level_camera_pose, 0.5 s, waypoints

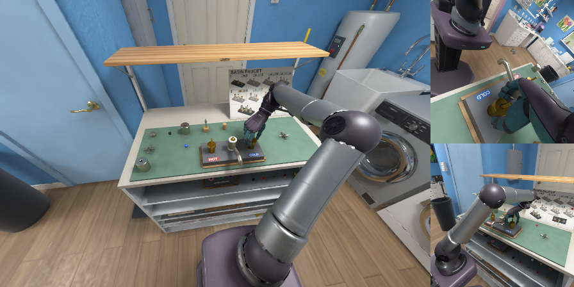R 182 487 494, -1 100 0, -79 -1 -61, 47, tips 15 16 124, 24 77 125, 6 77 125, -10 40 66, -21 39 60. Base. Head -7 46. Camera 579, 0 72 70, 100 0 0
R546622373499600500421499439047t500500500i500500500m500500500r500500500l500500500 B500500500 E500500

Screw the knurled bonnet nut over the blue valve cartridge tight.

R546622373500600500420500440034t500505500i500493500m500494500
